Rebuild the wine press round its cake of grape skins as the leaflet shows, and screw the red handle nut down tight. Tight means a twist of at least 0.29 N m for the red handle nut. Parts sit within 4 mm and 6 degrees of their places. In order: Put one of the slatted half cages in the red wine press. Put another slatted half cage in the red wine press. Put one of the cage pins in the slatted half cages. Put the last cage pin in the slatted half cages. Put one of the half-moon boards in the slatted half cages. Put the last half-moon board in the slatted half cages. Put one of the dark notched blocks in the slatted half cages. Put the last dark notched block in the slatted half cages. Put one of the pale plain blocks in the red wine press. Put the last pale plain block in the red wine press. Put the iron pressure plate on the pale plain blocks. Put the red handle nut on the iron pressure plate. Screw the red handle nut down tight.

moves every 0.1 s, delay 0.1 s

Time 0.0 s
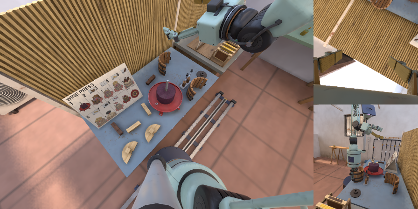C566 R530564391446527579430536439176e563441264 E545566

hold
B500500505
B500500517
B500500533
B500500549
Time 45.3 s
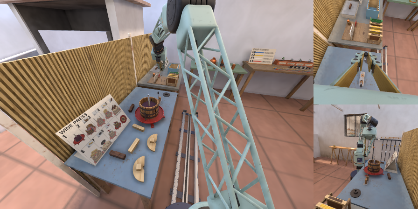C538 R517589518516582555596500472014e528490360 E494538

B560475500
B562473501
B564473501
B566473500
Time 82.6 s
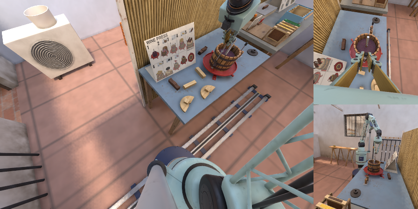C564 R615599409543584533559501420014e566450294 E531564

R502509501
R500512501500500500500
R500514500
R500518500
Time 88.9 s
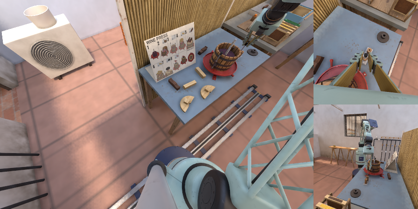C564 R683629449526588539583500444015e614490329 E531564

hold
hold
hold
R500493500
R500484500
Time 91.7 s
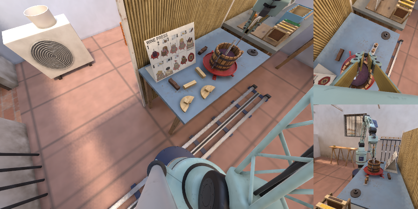C564 R656599438524588540583503444014e595465311 E531564

R500517500
R500523500
R500527500
R500526499
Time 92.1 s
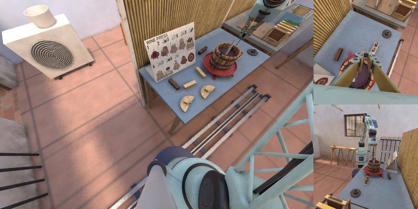C564 R656608438524588540583502444014e597469314 E531564

R500523499
R500519500
R500513500
R500508500
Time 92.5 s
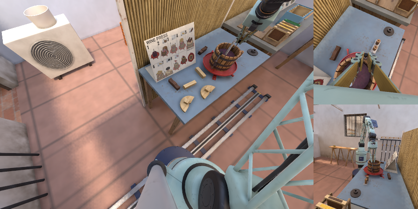C564 R656618438525588540583503444014e598472318 E531564

R500504499
hold
R500501500
hold
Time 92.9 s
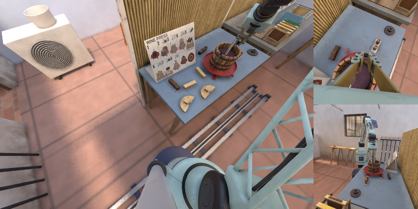C564 R656619438525588541583503444014e599473318 E531564

R500501500500500500515
hold
hold
hold
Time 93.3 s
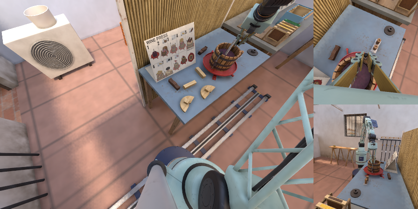C564 R656619438525588541583503444026e599473318 E531564

hold
hold
R500492500
R499481500
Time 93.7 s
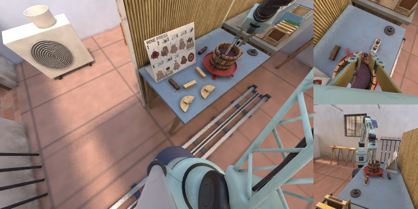C564 R656618438525588541583503444029e598472318 E531564

R498465499500501500500
R495455496499502500504
R486454485498506501500
R475459475498511501507
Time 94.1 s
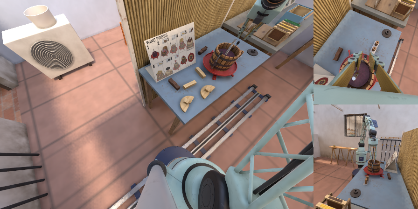C564 R653602435526588539581503441033e593464310 E531564

R466471467498515501500
R461484463497517501503
R460497461496518502500
R459502460496519502504
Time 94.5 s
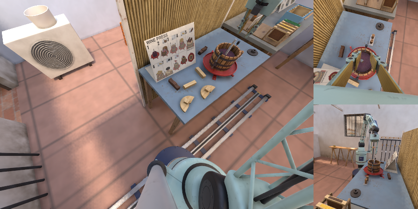C564 R638593420532589531564503424039e581454299 E531564

R460507460496519503500
R459511460496518503500
R460514461496518503500
R459515461496518504506
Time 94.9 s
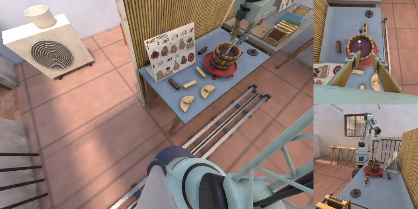C564 R621597403536591520542504409043e571450293 E531564

R460517461496518504500
R460519461496518504503
R460520461496517504500
R461521460497517505500
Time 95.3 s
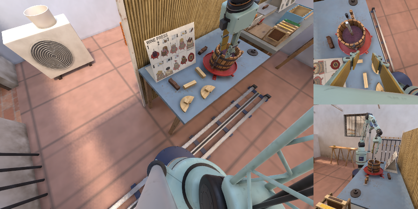C564 R604604387536593509517503402053e563448291 E531564

R461522462497517505500
R461524462497518505500
R460525462498518505500
R462525462498517504500
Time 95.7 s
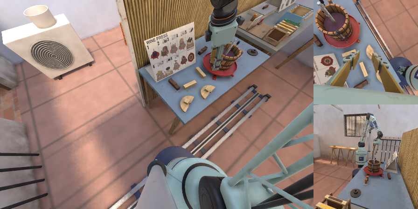C564 R587614371533594500492503400053e557447290 E531564

R461527462498517505500
R462528463498517505500
R463529462498517505500
R462530464499516505500
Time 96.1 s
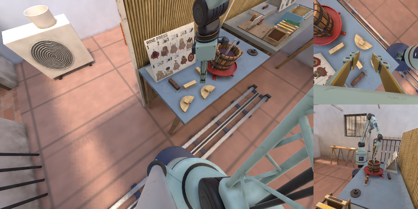C564 R571625355529595493468502405053e551449293 E531564

R464530466499515505500
R468529468499514505500
R474528474499512504500
R480524480500509504500
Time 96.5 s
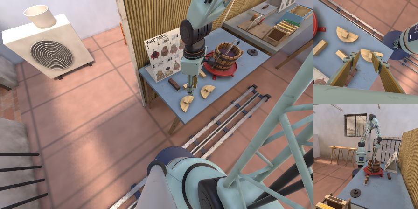C564 R559636343524596488451502413053e546451296 E531564

R487519487499506504500
R494513493499503503500
hold
R499502499
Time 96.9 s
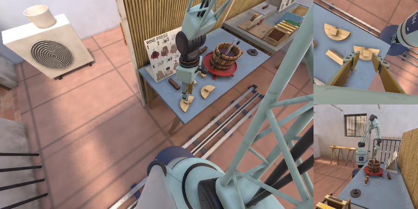C564 R554643339521597487445500417053e543454301 E531564

hold
hold
hold
R501506499
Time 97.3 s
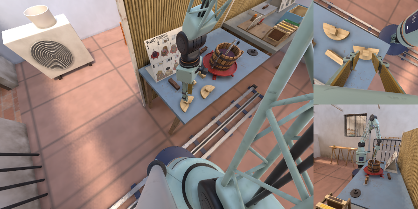C564 R554643339520597486445500417053e544454301 E531564

R502513498
R502520498
R502523498501501500500
R502523498
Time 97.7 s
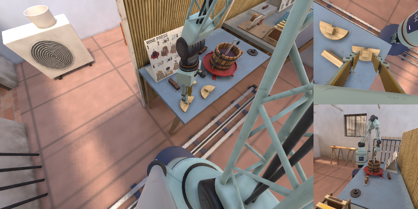C564 R555651338520597486444500417053e543458308 E531564

R502521498
R502516499
R502510499
R500504499
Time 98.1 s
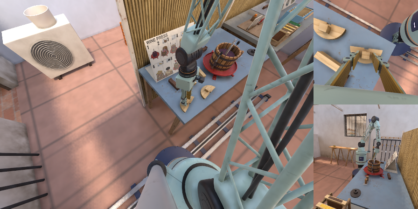C564 R556658337520597487444500417053e543463315 E531564

hold
hold
R500500500500500500468
hold
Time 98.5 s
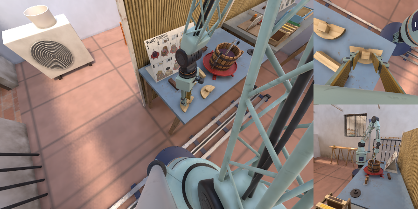C564 R556658337520597487444500417051e543463315 E531564

hold
hold
hold
hold
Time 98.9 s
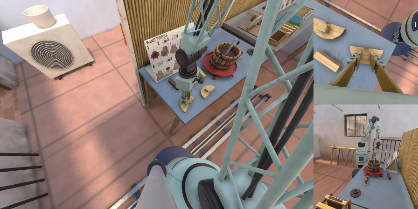C564 R556658337520597487444500417032e543463315 E531564

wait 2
R501492501500499500500
R503484503500497500500
R511475509500491500500
R519471516500484500500
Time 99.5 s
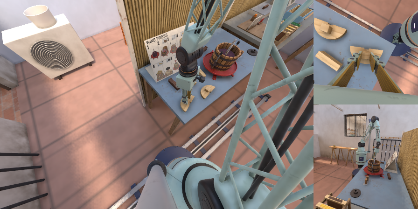C564 R557653338520597488447501415032e545459309 E531564

R525469520499479500500
R527470524500476499500
R529472526500475498500
R529474526501475498500
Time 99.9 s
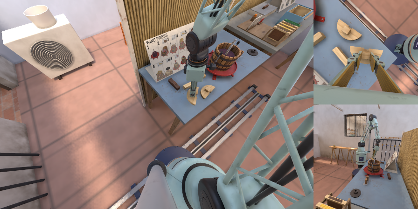C564 R567641347522597494478499403032e552452299 E531564

R529475526501474498500
R529475525501473498500
R530476526501473498500
R530477526501474499500
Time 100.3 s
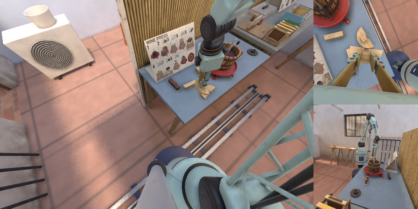C564 R580630358522597503517499401032e559448291 E531564

R528478526501475499500
R527480525501476499500
R527482524502477498500
R527482522502477499500
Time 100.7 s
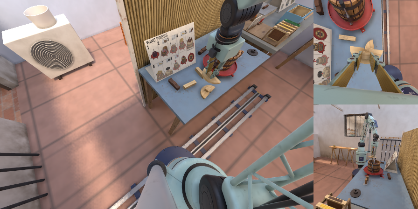C564 R592621369519598511552500414032e566446286 E531564

R525483522501478499500
R524484521501478499500
R524485521501479499500
R524485521501479499500
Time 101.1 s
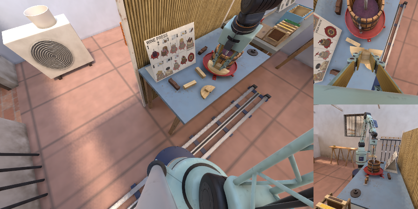C564 R603614378514597517577500436032e572446285 E531564

R524487521501479499500
R524487521501479499500
R525487521501478500500
R526488522501477500500
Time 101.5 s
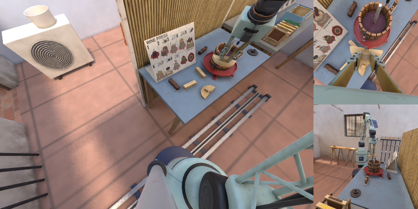C564 R613608387508597521593500464032e579447286 E531564

R527489523502477500500
R527488524502476499500
R529489525501474499500
R531492527501473500500
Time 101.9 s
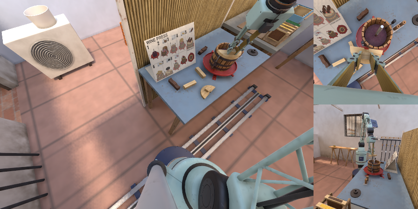C564 R625603397500597523600500500032e588452291 E531564

R532495528501472500500
R531499527502473500500
R529506525502475500500
R526514522502478499500
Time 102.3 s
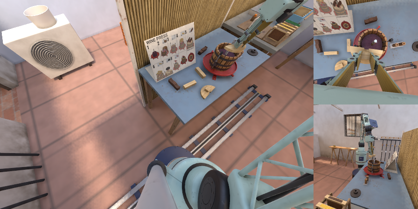C564 R638601408490597520592501540032e601462302 E531564

R518521517502484499500
R511523509502491499500
R504519503502496499500
R500512500
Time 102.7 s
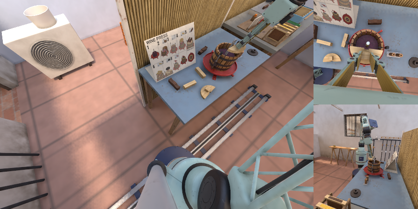C564 R646609415485597519581501559032e607469310 E531564

hold
hold
hold
hold
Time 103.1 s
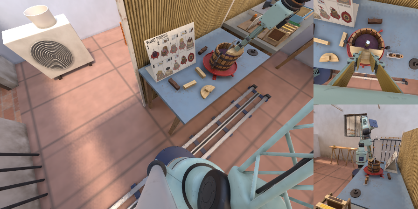C564 R645611414486597520581500559032e607469310 E531564

hold
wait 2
R498502504
R496504507499501500500
R495506507
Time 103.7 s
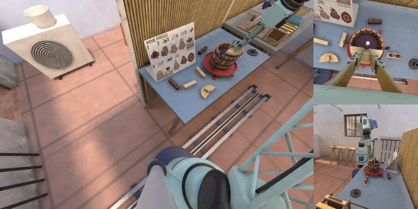C564 R645612416486597519581500559032e607470310 E531564

R497507504
R499508502
R500511500501500501500
R500514500
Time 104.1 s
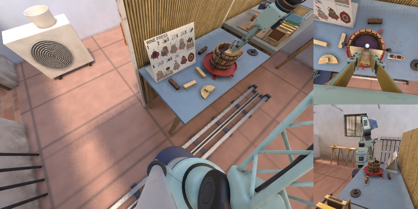C564 R644616417486597519581501558032e608472313 E531564

R500517500
R500518500
R500517500
R500512500
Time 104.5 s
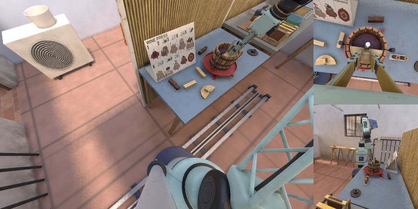C564 R644624417485597519581501558032e609475316 E531564

R500508499
hold
hold
hold
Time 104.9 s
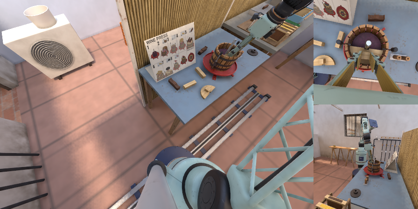C564 R644626417486597520581500558032e609475316 E531564

R500501500499500500511
hold
hold
hold
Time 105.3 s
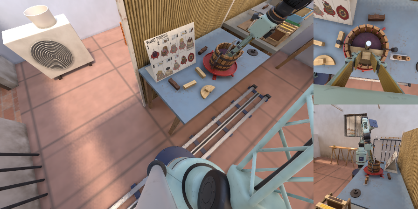C564 R644626417486597519581501558043e609476317 E531564

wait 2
R500493500
R499483499
R493470490501499500500
R486465479502498501504
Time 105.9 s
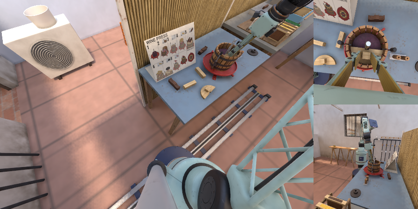C564 R643621417486597519581500558043e607472313 E531564

R476473463503497502500
R469489453502497503507
R464503448502496503500
R465510448502495504503
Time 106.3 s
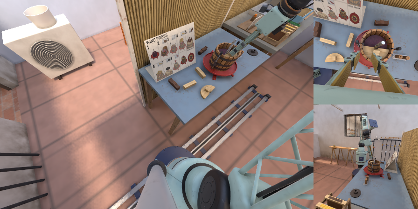C564 R632612400483596523579499561050e600458297 E531564

R465516448502495504500
R466520450501496504500
R467525452501496504500
R469530454501495504500
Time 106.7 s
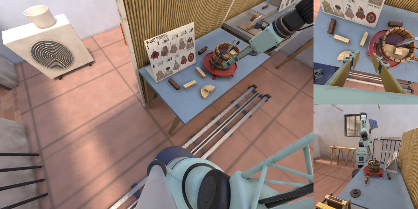C564 R619618381479594527576498565053e597452289 E531564

R472534457501496504500
R475537463500497503500
R482536473499497502500
R488532483499498502500
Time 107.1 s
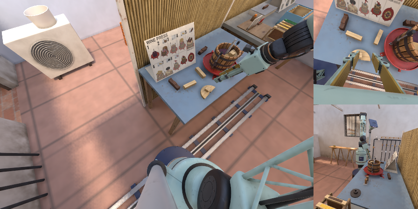C564 R606634361474592529572498569053e599453289 E531564

R494523492
R498515496
R500507499499499500500
hold
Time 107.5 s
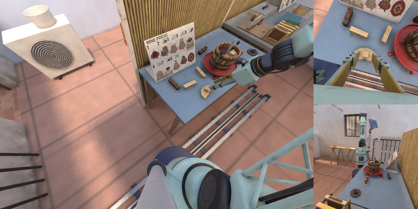C564 R604643358472592529571500570053e603457294 E531564

hold
hold
hold
R499506501
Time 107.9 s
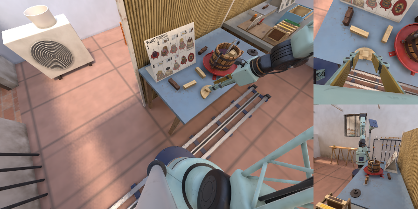C564 R604643358472592528571500571053e603457294 E531564

R498513502
R497519503
R496521503
R496523504
